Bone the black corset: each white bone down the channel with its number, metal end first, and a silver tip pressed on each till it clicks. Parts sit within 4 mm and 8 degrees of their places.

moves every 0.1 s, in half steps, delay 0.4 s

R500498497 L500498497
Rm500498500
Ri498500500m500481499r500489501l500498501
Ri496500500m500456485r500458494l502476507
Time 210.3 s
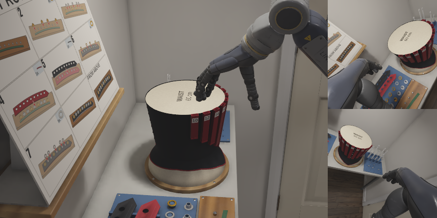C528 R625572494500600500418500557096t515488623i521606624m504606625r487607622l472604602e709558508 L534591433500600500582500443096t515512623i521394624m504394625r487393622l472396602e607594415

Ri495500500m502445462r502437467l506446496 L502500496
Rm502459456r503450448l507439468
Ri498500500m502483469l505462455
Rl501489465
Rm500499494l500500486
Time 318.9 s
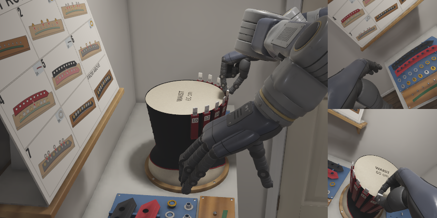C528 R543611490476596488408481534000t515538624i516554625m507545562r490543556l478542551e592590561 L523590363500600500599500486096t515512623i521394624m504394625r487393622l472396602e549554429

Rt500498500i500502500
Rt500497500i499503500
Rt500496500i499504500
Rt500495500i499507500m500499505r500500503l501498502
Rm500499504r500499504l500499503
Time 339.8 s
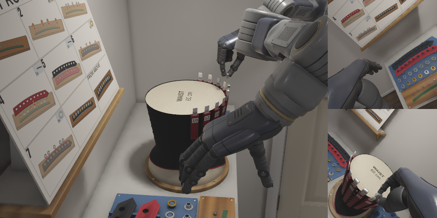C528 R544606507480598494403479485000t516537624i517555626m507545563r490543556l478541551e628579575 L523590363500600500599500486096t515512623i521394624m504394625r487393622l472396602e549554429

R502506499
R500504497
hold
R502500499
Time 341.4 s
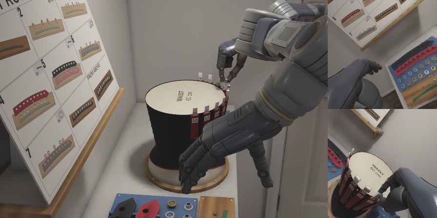C528 R543610507475597496404475489000t516538624i517555626m507545563r490543556l478541551e629584574 L523590363500600500599500486096t515512623i521394624m504394625r487393622l472396602e549554429

R502506499t503520492i503479490
R500508497t503520492i503478490
R499510498t503521492
R500512500l500500499
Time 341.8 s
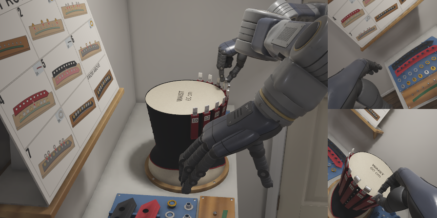C528 R543610507475597496404474489000t516538624i517555626m507545563r490543556l478541551e629584573 L523590363500600500599500486096t515512623i521394624m504394625r487393622l472396602e549554429

R500512500e500500500
hold
hold
R502502499t503518493i504480491
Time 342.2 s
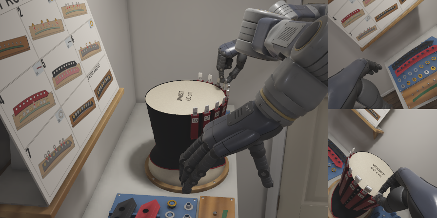C528 R543611507474597496404474489000t516539624i516554625m507545563r490543556l478542552e629585573 L523590363500600500599500486096t515512623i521394624m504394625r487393622l472396602e549554429

R503498500t503515494i503483493
R503498500t503513495i503485494
Rt502512496i502486495
Rt502511496i502487495
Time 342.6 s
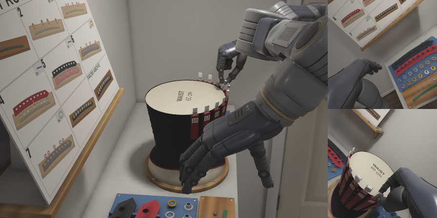C528 R543611507474597496404474489000t516539624i516555625m507545563r490543556l478541551e629585573 L523590363500600500599500486096t515512623i521394624m504394625r487393622l472396602e549554429

Rt501510497i502488496
hold
Rt501509497i502489496
hold
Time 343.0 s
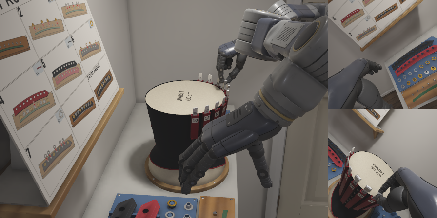C528 R543611507475597496404475489000t517538624i516555626m507545563r490543556l478541551e629584574 L523590363500600500599500486096t515512623i521394624m504394625r487393622l472396602e549554429

hold
hold
Rt501509497
Rt501508497i502490496
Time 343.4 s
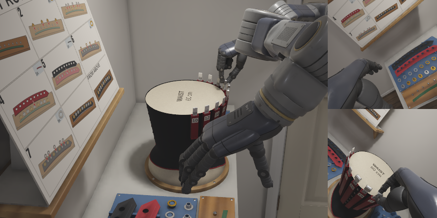C528 R543611507475597496404474489000t516538624i517555626m507545563r490543556l478541551e629584573 L523590363500600500599500486096t515512623i521394624m504394625r487393622l472396602e549554429

Rt500504499i500495499
Rt500499500i499500500
Rt500499500i500502500
Rt500497500i500503500
Rt501496500i500504500
Rt500494500i499506499m500499503r500498502l501499502
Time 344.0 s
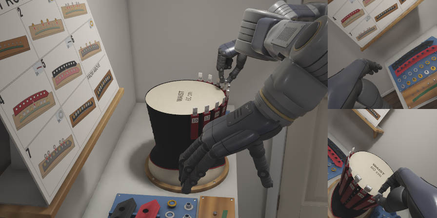C528 R543611507475597496404475489000t516538624i517555626m507545563r490543556l478541551e629584573 L523590363500600500599500486096t515512623i521394624m504394625r487393622l472396602e549554429

Rt499496500r500499504l500499503
Rm500499507r500497505l501498506
Rm500500505r500499506l500500504
Rm500500504r500500504l501500502
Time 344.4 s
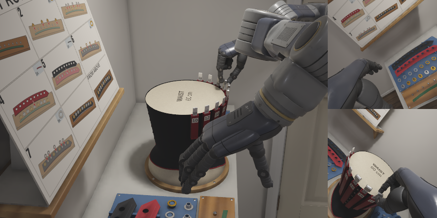C528 R543611507475597496404475489002t516534624i516558626m507545563r490543556l478541551e629584573 L523590363500600500599500486096t515512623i521394624m504394625r487393622l472396602e549554429

R503488497m500500502r500501503l500500502
R506470501m500500502r500500502
R511472517500498497500m499500502r500500502
R516490541501492494500i500501500m499500503r500499502l501499502
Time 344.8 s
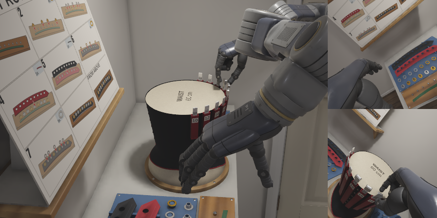C528 R543611507475597496404475489008t515531624i515563625m507544569r490540561l478540556e630584573 L523590363500600500599500486096t515512623i521394624m504394625r487393622l472396602e549554429

R519520564502488493500t500501500i500499500
R522550580501486492500t500506499i500495499m501500500r500500499l501500500e594510482
R520570584502486490500t500501500i499500500m500500501r499500500l500500501e584514480
R516576585504486492500t500505499i500496499m500500499r500500499l500500499
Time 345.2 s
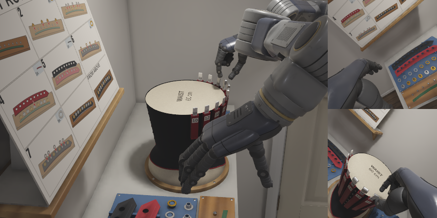C528 R544607509476597496404475488008t515530624i515564625m507544572r490541565l478540558e631581574 L523590363500600500599500486096t515512623i521394624m504394625r487393622l472396602e549554429

R509580583504484492500t500499501i500500501m500500501r500500501l500500501
R502582581505484491500t500502500i500498500r500501500
R494584578505484491500t500506498i501494498m500500498r500501498l500501498
R486588571505484491500t500498500i500501500m499500500r500500501l501500500
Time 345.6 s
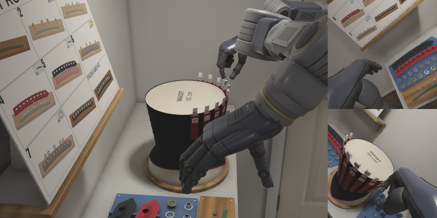C528 R548616525483598495404482479004t515534624i516561625m507544573r490540565l479539559e650583571 L523590363500600500599500486096t515512623i521394624m504394625r487393622l472396602e549554429

R475590564505486491500m500500501r500499501l500500501e454530504
R469592559505486491500e443530506
R470594548506486492500e439534501
R475598536506486492500e444538495
